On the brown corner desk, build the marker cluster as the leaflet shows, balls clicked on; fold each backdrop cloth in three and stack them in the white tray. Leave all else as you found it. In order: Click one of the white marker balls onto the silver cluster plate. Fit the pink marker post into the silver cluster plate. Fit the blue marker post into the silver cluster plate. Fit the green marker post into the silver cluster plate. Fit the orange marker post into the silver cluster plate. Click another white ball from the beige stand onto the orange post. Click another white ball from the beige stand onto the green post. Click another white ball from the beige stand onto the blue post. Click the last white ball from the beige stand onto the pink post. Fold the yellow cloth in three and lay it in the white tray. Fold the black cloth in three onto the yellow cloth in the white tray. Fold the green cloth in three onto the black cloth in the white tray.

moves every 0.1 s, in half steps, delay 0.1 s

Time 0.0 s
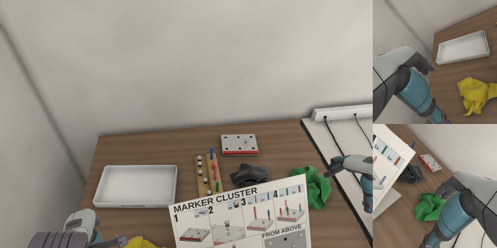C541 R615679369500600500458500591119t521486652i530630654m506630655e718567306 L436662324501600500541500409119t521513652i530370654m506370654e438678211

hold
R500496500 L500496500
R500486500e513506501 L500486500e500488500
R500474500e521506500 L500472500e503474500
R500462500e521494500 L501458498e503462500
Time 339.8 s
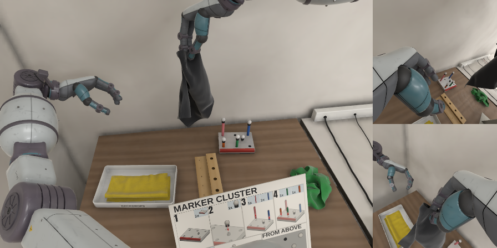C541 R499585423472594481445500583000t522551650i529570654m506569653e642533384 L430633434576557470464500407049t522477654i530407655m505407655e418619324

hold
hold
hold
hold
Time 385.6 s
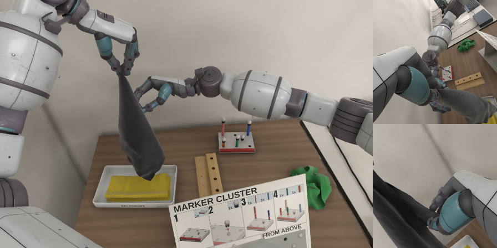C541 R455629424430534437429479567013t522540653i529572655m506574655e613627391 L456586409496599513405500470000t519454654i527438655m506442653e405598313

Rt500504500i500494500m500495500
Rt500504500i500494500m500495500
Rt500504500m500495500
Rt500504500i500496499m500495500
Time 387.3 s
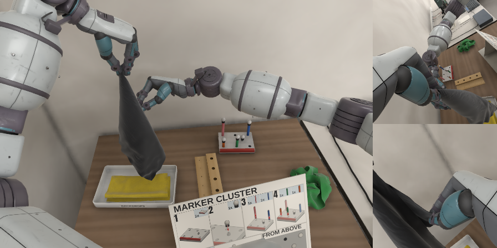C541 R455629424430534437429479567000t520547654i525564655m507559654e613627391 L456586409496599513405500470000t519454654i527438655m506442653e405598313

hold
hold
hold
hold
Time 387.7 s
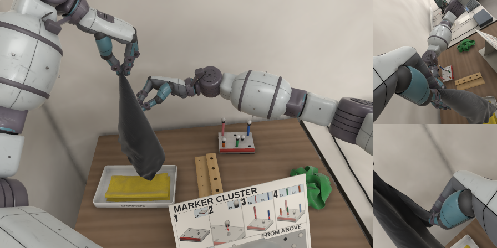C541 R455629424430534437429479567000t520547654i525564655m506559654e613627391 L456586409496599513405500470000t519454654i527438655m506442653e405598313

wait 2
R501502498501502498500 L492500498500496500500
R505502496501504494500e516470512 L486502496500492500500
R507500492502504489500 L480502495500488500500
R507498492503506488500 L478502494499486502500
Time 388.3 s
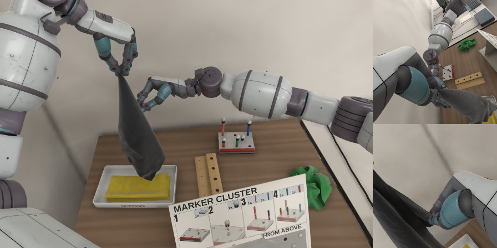C541 R456630424430535438429481568000t520547654i525564655m506559654e614625391 L455586409495599513406500467000t519454654i527438655m506442653e404598312

R508504491504506486500 L475504492499484502500
R511502490505508484500 L474506494499482502500e485494470
R511500490505508484500 L469508493500482500500
R511498490506508482500 L467508492500480500500
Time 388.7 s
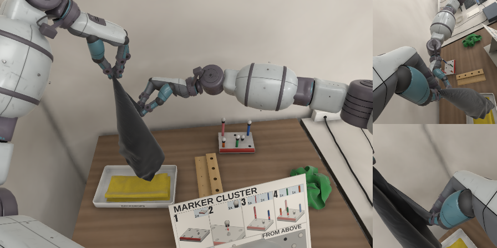C541 R457631422431543441431486571000t520547654i525564655m506559654e619614395 L450587407493599512410499456000t519454654i527437655m506442653e402598307

R511502485505508480500 L465514493497478501500
R510494487505510480500 L464512495499478502500
R513494487506510478500 L462514494499476502500
R512496484506510478500 L463516492499476502500
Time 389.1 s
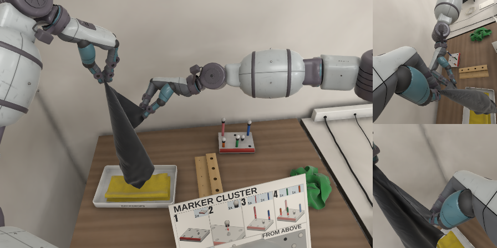C541 R459630420433553447434492575000t520547654i525564655m506559654e622592398 L442589406491599510418498443000t519454654i527438655m506442653e399597301

R510490483507510476500 L462516494499476502500
R510490483507510476500e450324478 L460518493499474502500
R508488482507510476500e436324462 L459522495499474502500
R507490481505510475500e418326447 L458524496499472502500
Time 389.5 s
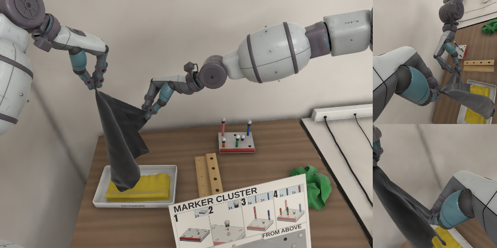C541 R462629417438564454439498579000t520547654i525564655m506559653e616558397 L435593405489599506429497430000t519454654i527438655m506442653e397598294

R504482481506510474500e399324427 L463526497499474502500
R504486481506512474500e391340413 L463528497498474503500
R503484479508512475500 L465526496498474503500
R503480479508510475500 L467524497500474504500
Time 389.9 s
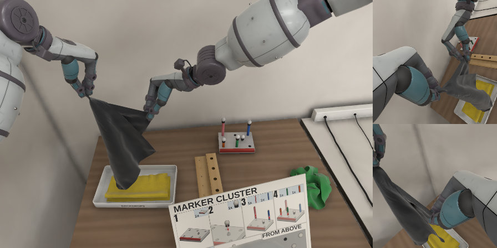C541 R464628413447575461446505584000t520547654i525564655m506558653e598524383 L427598404488599503444496417000t518453654i527439654m506441654e395599288

R502484478505510475500 L470530496498474503500
R502484480504512477500 L472530500498476503500
R501480482506510478500e467456453 L475524504501476503500
R498484480506510478500e488478477 L475528499501476503500
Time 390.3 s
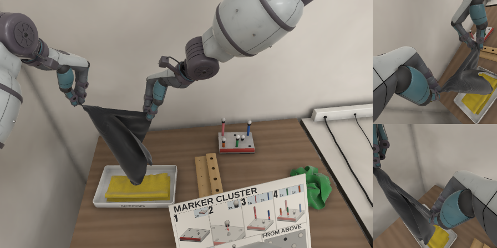C541 R465624409457584468454510588000t520547654i525564655m506558653e584507368 L420604403486599499460493409000t517454654i527439654m506441654e393599283

R496486479505508480500e503494495 L476530497499478502500
R494478483506508482500e505494496 L479524500499480502500
R496482484504508481500e501498498 L481526501499480502500
R495484485503508483500e493498496 L483524502499482502500
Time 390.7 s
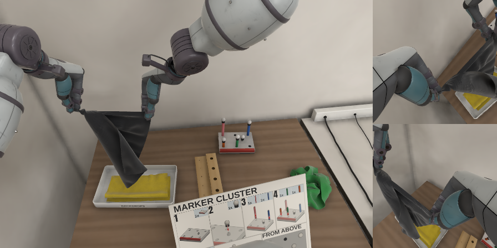C541 R464621406466590473460512591000t520547654i525564655m506558653e582504365 L415609403486599497474493404000t516453654i527439654m506441654e393600280

R492484486504506486500e488496493 L484522500501484503500
R494490487503506488500e490500497 L487522499499486502500
R494490487503504488500e496502500 L489520498499488502500
R496492491503504490500e495504501 L493516500499490502500
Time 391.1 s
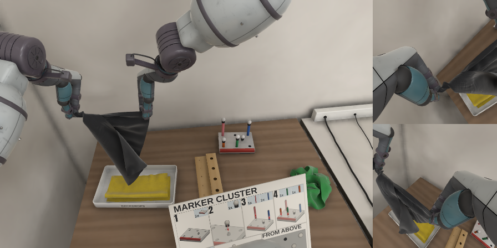C541 R463618402475594478468514594000t520547654i525564655m506558653e581504364 L412615403486599494487492401000t516453654i527439654m506441654e392600278

R499494495501502494500e497502501 L495508501
L497502501
hold
L500500500500500500500
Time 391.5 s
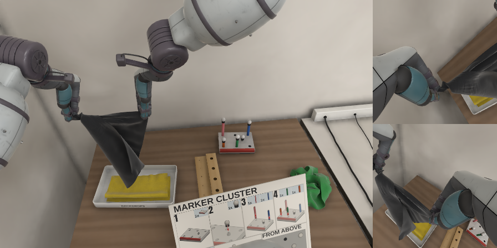C541 R463617401479596479470514594000t520547654i525564655m506558653e580504364 L411617403486599493492491401000t516453654i527439654m506441654e392601278

hold
hold
hold
hold
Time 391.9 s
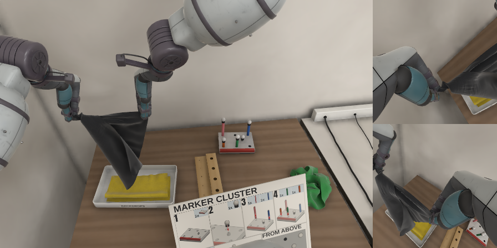C541 R463617401480596479470514594000t520547654i525564655m506558653e580504364 L411617403486599493492492401000t516453654i527439654m506441654e392601278

hold
hold
hold
hold
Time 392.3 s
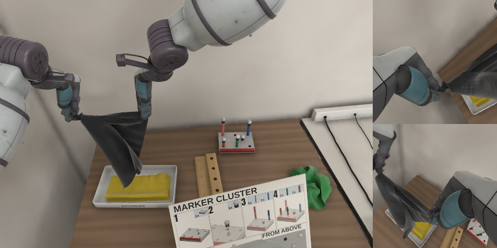C541 R463617401480596479470514594000t520547654i525564655m506558653e580504364 L411617403486599493492492401000t516453654i527439654m506441654e392601278

hold
hold
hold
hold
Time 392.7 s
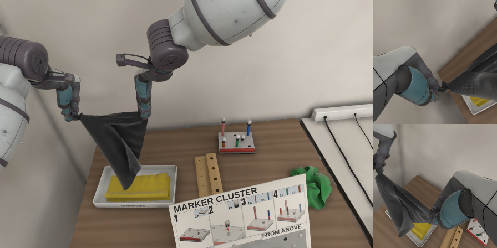C541 R463617401480596479470514594000t520547654i525564655m506558653e580504364 L411617403486599493492492401000t516453654i527439654m506441654e392601278

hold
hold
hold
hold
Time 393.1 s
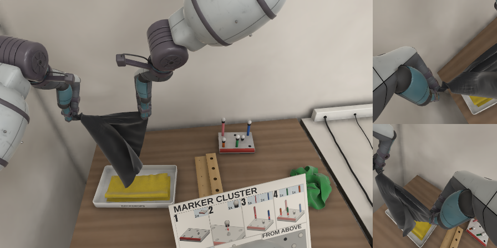C541 R463617401480596479470514594000t520547654i525564655m506558653e580504364 L411617403486599493492492401000t516453654i527439654m506441654e392601278

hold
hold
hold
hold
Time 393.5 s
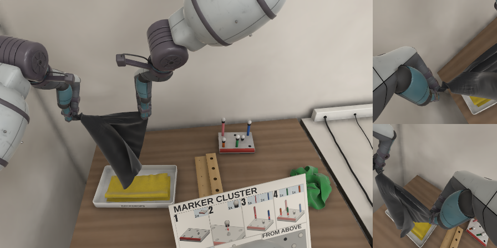C541 R463617401480596479470514594000t520547654i525564655m506558653e580504364 L411617403486599493492492401000t516453654i527439654m506441654e392601278

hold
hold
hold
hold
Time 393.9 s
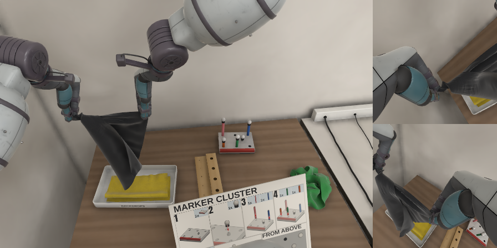C541 R463617401480596479470514594000t520547654i525564655m506558653e580504364 L411617403486599493492492401000t516453654i527439654m506441654e392601278

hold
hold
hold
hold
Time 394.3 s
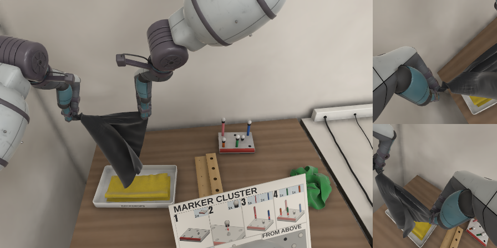C541 R463617401480596479470514594000t520547654i525564655m506558653e580504364 L411617403486599493492492401000t516453654i527439654m506441654e392601278

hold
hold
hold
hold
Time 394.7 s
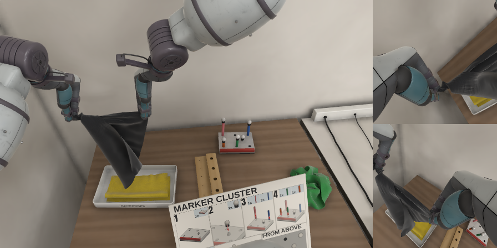C541 R463617401480596479470514594000t520547654i525564655m506558653e580504364 L411617403486599493492492401000t516453654i527439654m506441654e392601278

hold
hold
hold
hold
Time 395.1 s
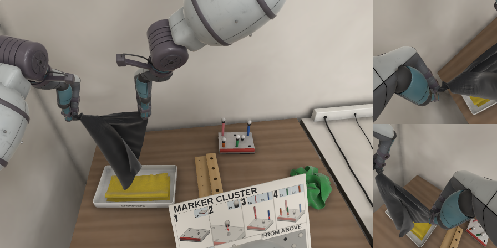C541 R463617401480596479470514594000t520547654i525564655m506558653e580504364 L411617403486599493492492401000t516453654i527439654m506441654e392601278

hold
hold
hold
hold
